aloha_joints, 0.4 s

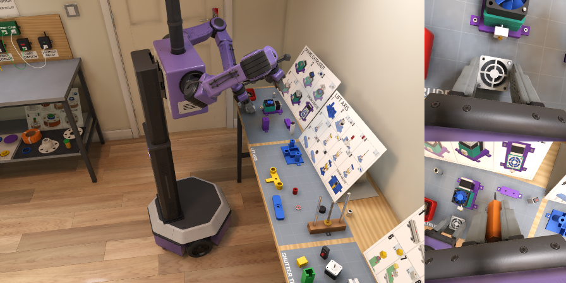R joints 138 38 47 120 79 58 44, 507 -115 234, 44 13 -89, 28 -96 0, 20. L joints 95 26 56 123 22 75 82, 428 40 33, 49 -10 -87, -20 -98 0, 49. Torso joints 758. Base. Camera -204 -1418 1119, 20 74 -64, 95 -30 -5
[1.664, 0.455, 0.981, 2.138, 0.377, 1.311, 1.425, 0.52, 2.413, 0.656, 0.822, 2.100, 1.374, 1.008, 0.767, 0.21, 0.758, 0.000, 0.000, 0.000]

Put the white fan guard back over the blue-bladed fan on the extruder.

[1.813, 0.504, 1.090, 2.172, 0.597, 1.344, 1.277, 0.41, 2.413, 0.656, 0.822, 2.099, 1.375, 1.008, 0.767, 0.00, 0.758, 0.000, 0.000, 0.000]
